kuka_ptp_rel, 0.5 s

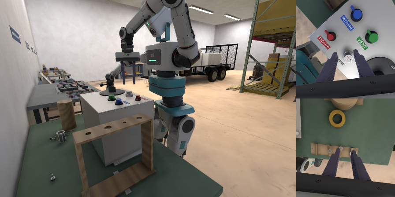R joints 85 79 -115 106 -101 59 21, 378 -427 105, 5 0 -100, 16 -99 0, 32. L joints 146 20 -125 117 -44 65 -41, 342 80 389, 0 0 -100, 95 -33 0, 47. Torso joints 400. Base. Camera 576 847 522, -40 -87 -28, -91 42 -2

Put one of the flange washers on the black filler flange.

R: PTP_REL {A1 -2.78, A2 -2.46, A3 -5.54, A4 -8.50, A5 3.73, A6 -6.58, A7 -8.14}
L: PTP_REL {A1 0.01, A2 0.01, A3 -0.01, A4 0.08, A5 -0.03, A6 -0.07, A7 0.05}
